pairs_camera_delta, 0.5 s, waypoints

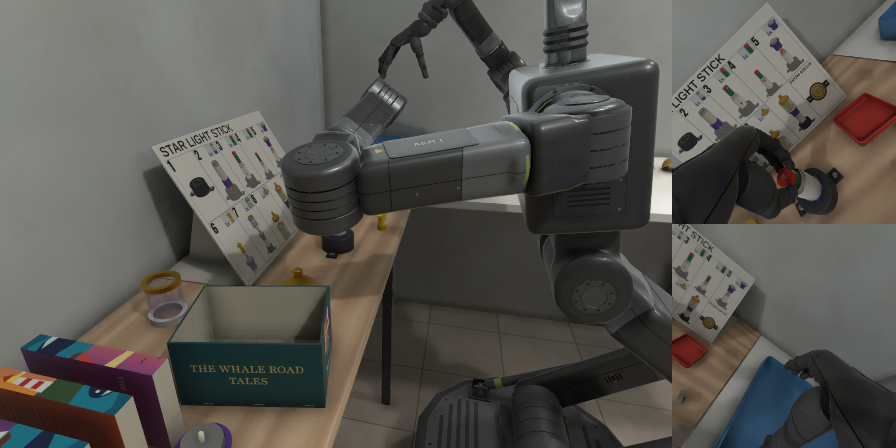R 185 -409 1145, 4 92 39, -96 -8 28, 96, tips 15 -12 123, 21 106 124, 4 106 125, -13 107 122, -28 104 102. L 0 -61 890, 2 91 41, 89 17 -42, 17, tips 14 -29 124, 24 -59 125, 6 -63 125, -10 -43 56, -22 -42 51. Base. Camera 415, -3 -92 -39

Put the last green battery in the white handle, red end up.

R: position x=+0 y=+0 z=+0 | L: position x=+0 y=+4 z=+2 rotation rx=+0.0 ry=-0.5 rz=-0.2 grip=-14 thumb thumb_x=+1 thumb_y=-5 thumb_z=-1 index index_x=-1 index_y=+3 index_z=-1 middle middle_x=+0 middle_y=+2 middle_z=-1 ring ring_x=+0 ring_y=+0 ring_z=+0 little little_x=+1 little_y=+1 little_z=+0 | base forward=+0 left=+0 turn_left=+0.0
